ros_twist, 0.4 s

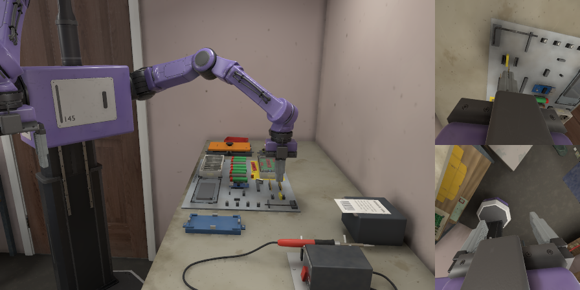R 416 -280 229, 0 0 -100, 0 -100 0, 94. L 628 385 73, 0 0 -100, -77 -64 0, 1. Base. Camera 1125 -410 439, -67 69 -27, 72 70 -1

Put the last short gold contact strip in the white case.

right_twist: {linear: {x: 0.000, y: 0.000, z: 0.000}, angular: {x: 0.00, y: 0.00, z: 0.00}}
right_gripper: {position: 0.094}
left_twist: {linear: {x: -0.233, y: 0.035, z: 0.008}, angular: {x: 0.00, y: 0.00, z: 0.00}}
left_gripper: {position: 0.002}
cmd_vel: {linear: {x: 0.000, y: 0.000}, angular: {z: 0.000}}
